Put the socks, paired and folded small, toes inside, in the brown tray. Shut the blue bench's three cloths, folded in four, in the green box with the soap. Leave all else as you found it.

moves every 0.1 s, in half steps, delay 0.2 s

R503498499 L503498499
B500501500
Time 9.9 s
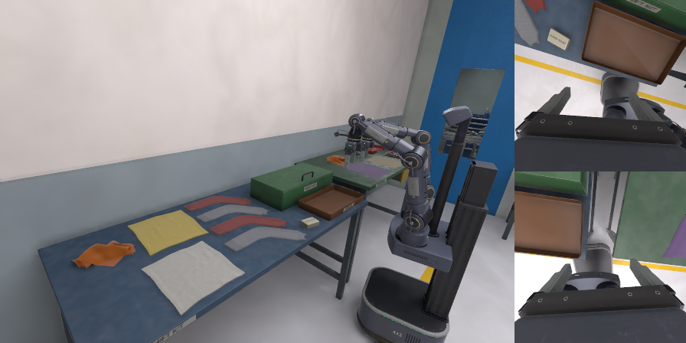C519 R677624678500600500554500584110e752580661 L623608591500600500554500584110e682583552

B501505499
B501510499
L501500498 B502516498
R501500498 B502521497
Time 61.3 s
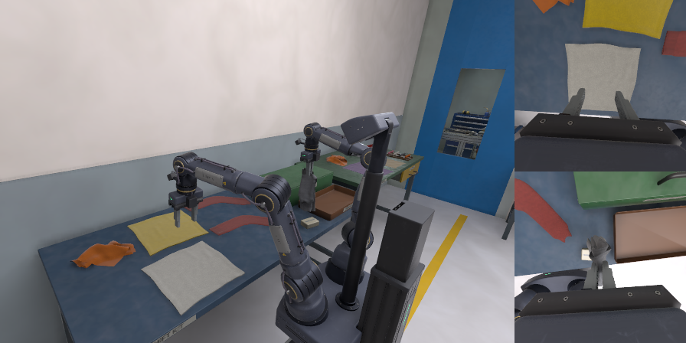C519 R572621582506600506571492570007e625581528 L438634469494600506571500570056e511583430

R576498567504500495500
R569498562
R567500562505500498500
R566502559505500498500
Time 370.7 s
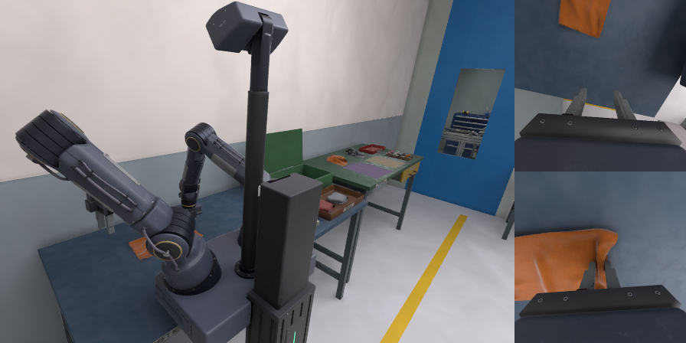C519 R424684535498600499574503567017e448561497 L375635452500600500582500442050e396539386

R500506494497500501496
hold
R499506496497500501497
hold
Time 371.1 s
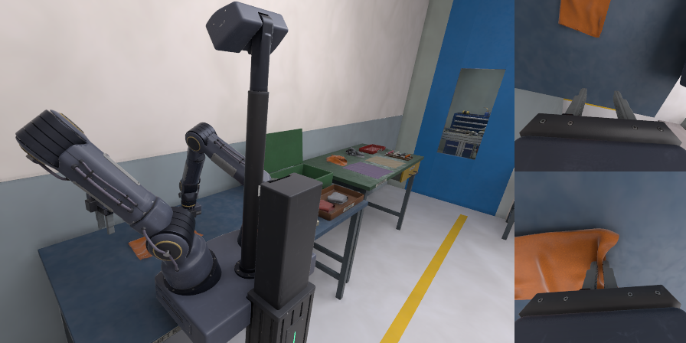C519 R424684534497600498574503567010e448561498 L375635452500600500582500442050e396539386

R499506496499500502495
R501506496499500502495
hold
hold
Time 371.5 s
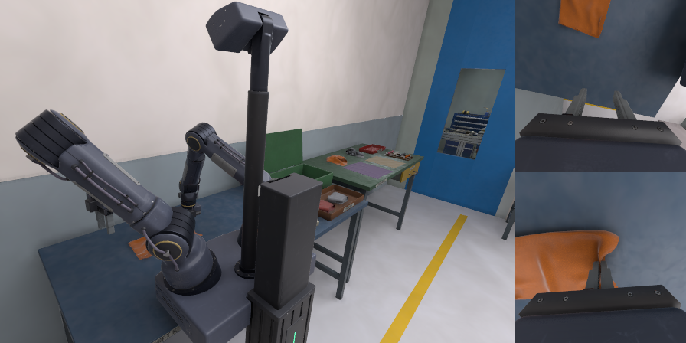C519 R423684534497600498574504567003e448561498 L375635452500600500582500442050e396539386

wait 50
R501496496
R500486494501500498500
R499474496
R499466496501498498500e504484476
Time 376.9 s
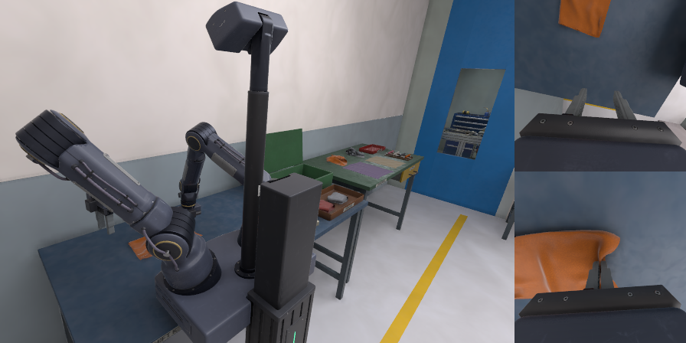C519 R423684534497600497574504567003e448560498 L375635452500600500582500442050e396539386

R499462496e505482474
R498460495503498499500e507482475
R497460497e510480478
R498460495
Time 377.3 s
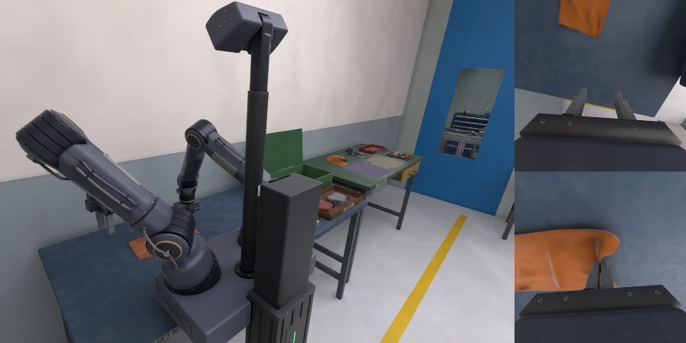C519 R423677533498600498574503567003e449557493 L375635452500600500582500442050e396539386

R499462496501500498500
R499468496
R499474497501498498500
R499478497
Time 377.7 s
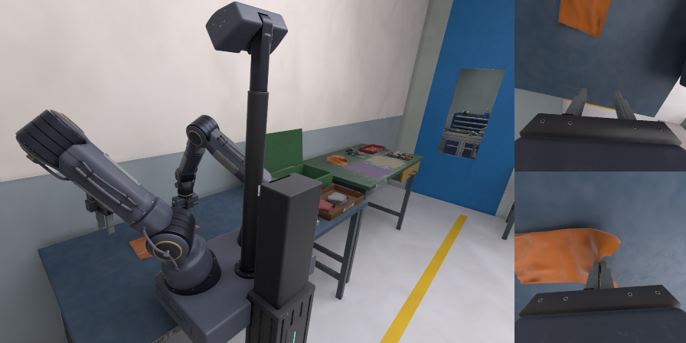C519 R422669532499600499573501568003e452553489 L375635452500600500582500442050e396539386

hold
hold
R504500501
hold
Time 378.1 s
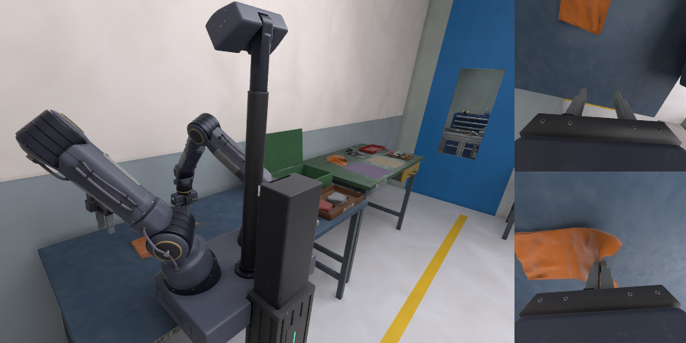C519 R421666531500600499573501568003e453551487 L375635452500600500582500442050e396539386

hold
R503486499
R503472499
R504462499502498501500
R504458499
R504452499500498500500
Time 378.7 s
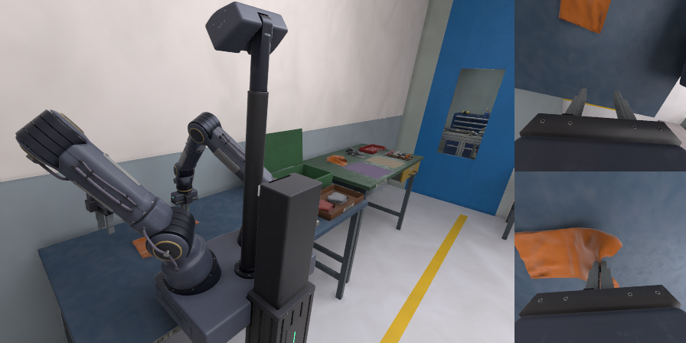C519 R421663531500600499573501568003e454549486 L375635452500600500582500442050e396539386

R506446500
R506444500500498500500
R506442500e520478484
R506442502500498500500
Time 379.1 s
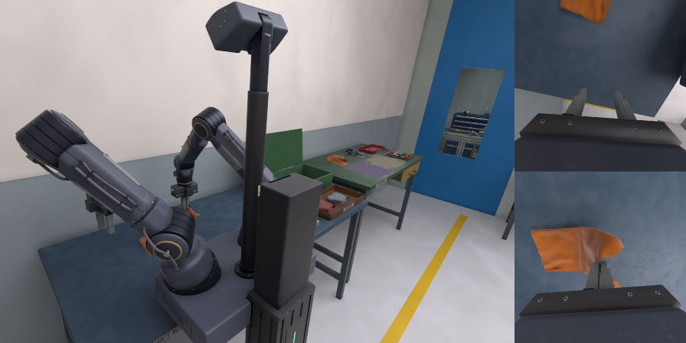C519 R422654531500600500572500569003e458544484 L375635452500600500582500442050e396539386

R506440502
R506442502500498500500
R508444503
R509442505
